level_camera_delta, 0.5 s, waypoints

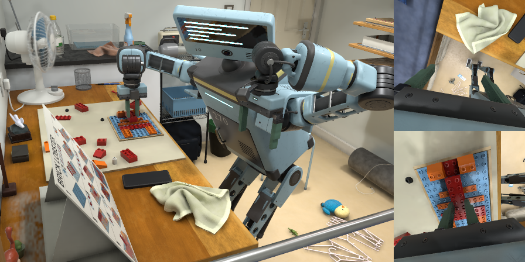R -236 587 1400, -1 100 0, 92 1 39, 25. L 179 418 886, 0 100 0, -55 0 83, 110. Base. Camera 645, 2 42 91, 100 -5 0

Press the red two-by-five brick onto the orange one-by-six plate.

R501517501500500500476 L500500500 B500500500
